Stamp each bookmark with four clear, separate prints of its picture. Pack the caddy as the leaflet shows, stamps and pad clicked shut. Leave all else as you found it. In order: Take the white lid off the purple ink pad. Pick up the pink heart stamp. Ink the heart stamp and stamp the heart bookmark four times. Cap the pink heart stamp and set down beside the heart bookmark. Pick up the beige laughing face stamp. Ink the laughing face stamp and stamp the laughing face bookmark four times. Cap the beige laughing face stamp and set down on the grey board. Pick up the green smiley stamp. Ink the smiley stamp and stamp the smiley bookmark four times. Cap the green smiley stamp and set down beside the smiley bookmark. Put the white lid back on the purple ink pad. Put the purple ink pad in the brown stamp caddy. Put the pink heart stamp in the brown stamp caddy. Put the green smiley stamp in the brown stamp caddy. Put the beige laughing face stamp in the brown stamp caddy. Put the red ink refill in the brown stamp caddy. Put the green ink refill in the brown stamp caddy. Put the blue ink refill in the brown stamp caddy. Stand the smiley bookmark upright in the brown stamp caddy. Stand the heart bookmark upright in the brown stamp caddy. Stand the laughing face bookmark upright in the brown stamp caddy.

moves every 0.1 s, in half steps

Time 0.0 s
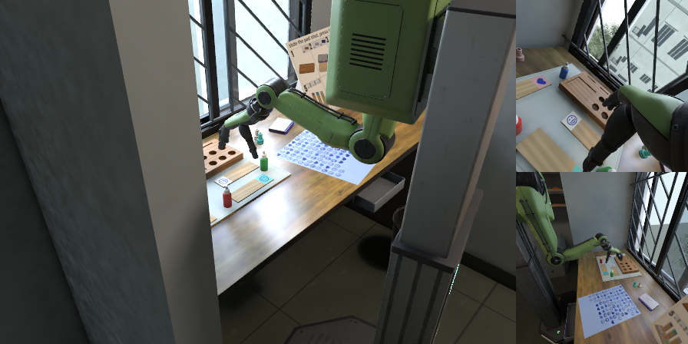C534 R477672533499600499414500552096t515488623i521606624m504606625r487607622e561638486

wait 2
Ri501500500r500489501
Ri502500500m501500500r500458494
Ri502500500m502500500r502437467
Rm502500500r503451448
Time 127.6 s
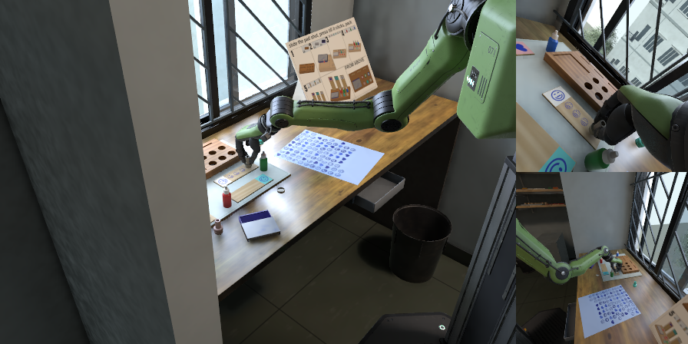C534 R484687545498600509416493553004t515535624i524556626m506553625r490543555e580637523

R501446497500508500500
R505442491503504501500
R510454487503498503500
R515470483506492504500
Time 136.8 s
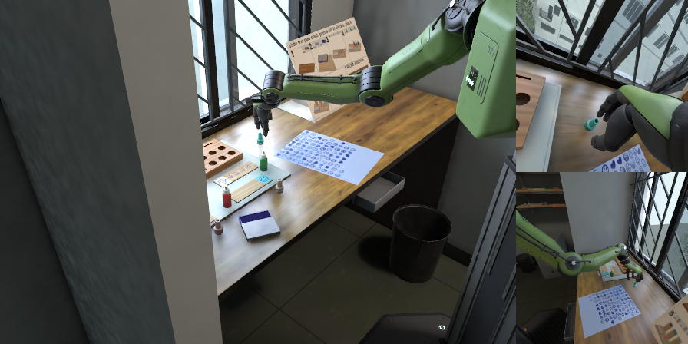C534 R494681582503600500473501596036t515521624i524572626m506572625r490540566e571625536

R488502524500504506500
hold
hold
hold
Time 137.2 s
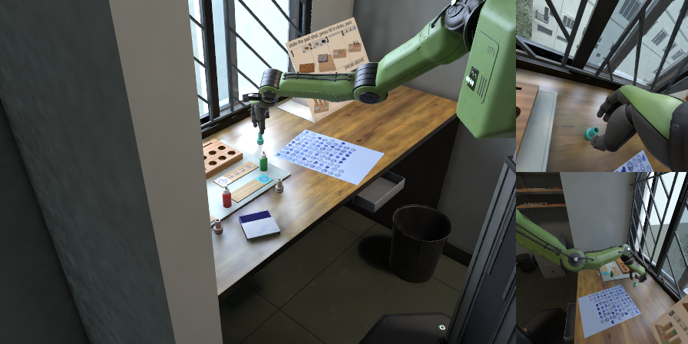C534 R492682586500600500474500597036t515521624i524572626m506572625r490540566e569623537

hold
hold
hold
R500516500500496500500
R503532501500492500500
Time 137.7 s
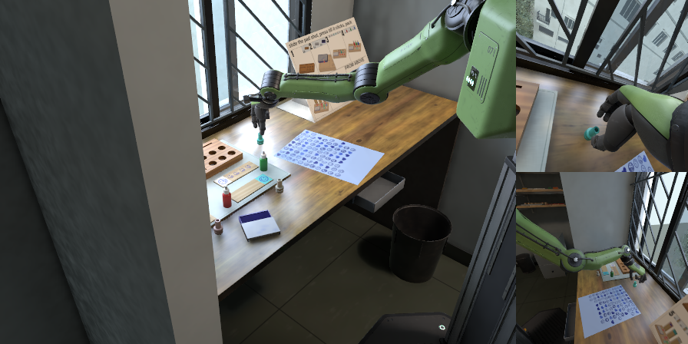C534 R492684586500600500472500596036t515521624i524572626m506572625r490540566e569623537

R503540501500490500500
R503534501500490500500
R502520499
R501508497
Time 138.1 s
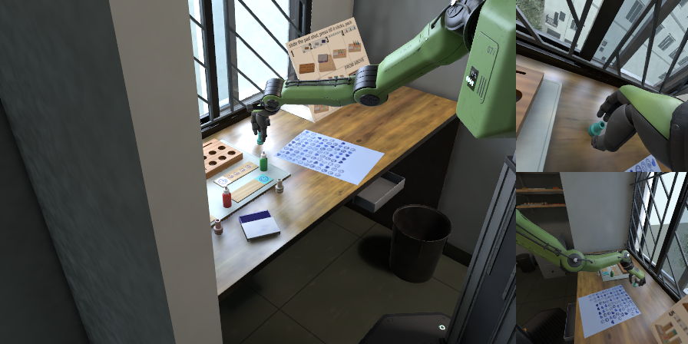C534 R493689586500600500467500595036t515521624i524572626m506572625r490540566e569624535

hold
Rt500504500i500495500m500496500
Rt500505500i500494500m500495500
Rt500505500i500494500m500495500
